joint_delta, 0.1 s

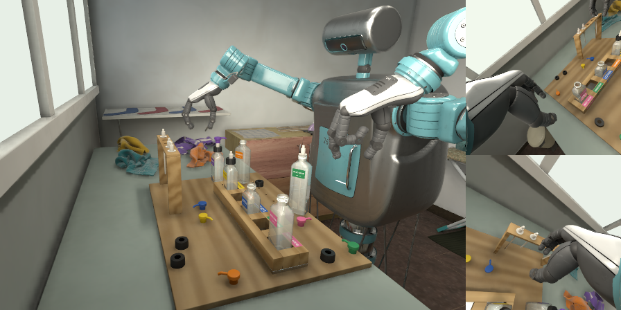R joints 122 34 -98 104 75 -91 90, 539 -161 275, -1 0 -100, 93 -38 -1, 44, tips 15 17 124, 24 76 125, 6 76 125. L joints 88 91 -49 120 107 -79 20, 386 347 312, -6 -20 -98, -95 30 0, 25, tips 15 -19 124, 15 -74 125, 7 -44 74. Torso joints 299. Base. Camera 749 745 447, -32 -90 -28, -94 33 2

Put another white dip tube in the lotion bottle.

R493467485375495563385500t500500500i500500500m500500500 L501500501499501498500499t500500500i500500500m500500499 B500500500
